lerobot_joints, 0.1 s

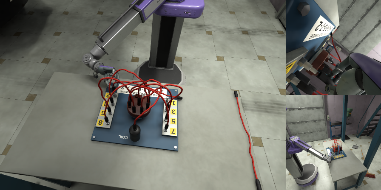R joints 40 69 275 -94 96 -20, 742 -278 109, 94 34 -3, -34 94 0, 8, tips 16 35 123, 24 60 122, 7 58 123, -8 29 64, -17 31 56. Torso joints 715. Base. Camera 1277 -67 823, -57 -5 -82, -12 99 2
{"j1.pos": 39.7, "j2.pos": 68.9, "j3.pos": 275.5, "j4.pos": -93.8, "j5.pos": 95.7, "j6.pos": -20.3, "grip.pos": 9, "thumb_x.pos": 15.8, "thumb_y.pos": 35.4, "thumb_z.pos": 122.8, "index_x.pos": 24.4, "index_y.pos": 59.9, "index_z.pos": 122.4, "middle_x.pos": 6.9, "middle_y.pos": 57.7, "middle_z.pos": 123.2, "ring_x.pos": -7.6, "ring_y.pos": 28.6, "ring_z.pos": 63.8, "little_x.pos": -17.1, "little_y.pos": 31.4, "little_z.pos": 56.2, "t1.pos": 714.7, "forward.pos": 0.0, "left.pos": 0.0, "turn_left.pos": 0.0}

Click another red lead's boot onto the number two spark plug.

{"j1.pos": 39.7, "j2.pos": 68.9, "j3.pos": 275.6, "j4.pos": -93.7, "j5.pos": 95.8, "j6.pos": -20.3, "grip.pos": 0, "thumb_x.pos": 18.5, "thumb_y.pos": 63.6, "thumb_z.pos": 109.8, "index_x.pos": 21.8, "index_y.pos": 46.8, "index_z.pos": 118.4, "middle_x.pos": 5.4, "middle_y.pos": 44.1, "middle_z.pos": 116.8, "ring_x.pos": -7.7, "ring_y.pos": 28.8, "ring_z.pos": 63.0, "little_x.pos": -16.7, "little_y.pos": 31.5, "little_z.pos": 56.8, "t1.pos": 714.7, "forward.pos": 0.0, "left.pos": 0.1, "turn_left.pos": 0.0}
